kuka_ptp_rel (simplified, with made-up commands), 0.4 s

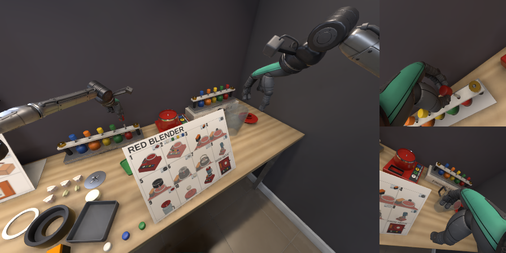R joints 85 61 -57 110 76 -84 31, 497 -218 367, -1 1 -100, 97 26 -1, 63, tips 15 7 125, 24 85 125, 6 85 125, -10 40 66, -22 39 59. L joints 90 44 -95 60 64 -56 52, 679 375 178, 1 -1 -100, -90 -43 -1, 17, tips 15 -31 124, 24 -62 125, 6 -63 125, -10 -42 56, -22 -42 51. Torso joints 323. Base. Head 0 36. Camera 110 0 571, 78 0 -63, 0 -100 0

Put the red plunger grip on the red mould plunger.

R: GRIP(62.9)
L: PTP_REL {A1 -1.64, A2 -0.53, A3 -0.54, A4 -0.72, A5 -0.70, A6 1.83, A7 1.02}
L: GRIP(2.7)
